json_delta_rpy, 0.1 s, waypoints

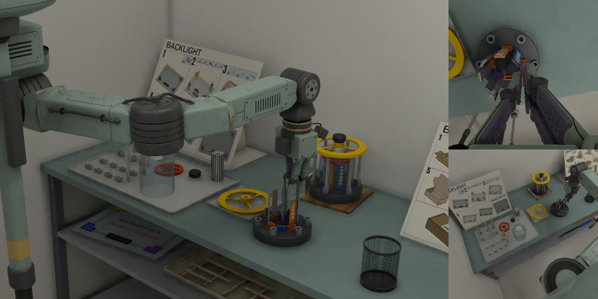R 640 -415 121, 0 -1 -100, -23 -97 1, 3. Camera -604 -1301 827, 70 61 -37, 67 -75 2

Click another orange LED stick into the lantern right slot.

{"arm": {"position": {"x": -0.6, "y": 0.1, "z": -21.0}, "rotation": {"roll": 0.3, "pitch": 0.2, "yaw": 0.0}, "grip": 0.00}}
